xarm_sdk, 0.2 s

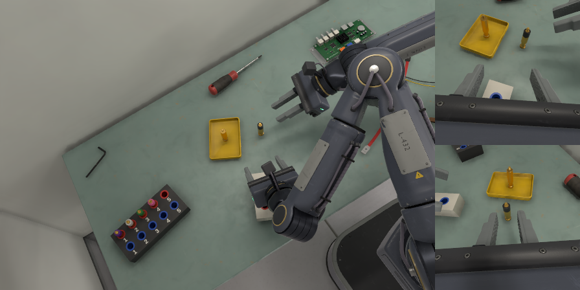R 537 223 97, 23 80 -55, 96 -27 0, 30. L 433 340 91, 77 -15 -62, -19 -98 0, 72. Camera 157 481 966, 41 -8 -91, -50 -86 -15
right.set_servo_cartesian([537.3, 222.9, 96.6, 179.8, -56.3, 74.5])
right.set_gripper_position(229)
left.set_servo_cartesian([433.2, 339.7, 90.5, -179.7, -52.0, -11.1])
left.set_gripper_position(554)

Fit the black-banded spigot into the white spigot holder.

right.set_servo_cartesian([537.5, 233.3, 96.6, 179.7, -56.4, 74.5])
left.set_servo_cartesian([388.4, 368.5, 85.7, -180.4, -51.6, -19.6])
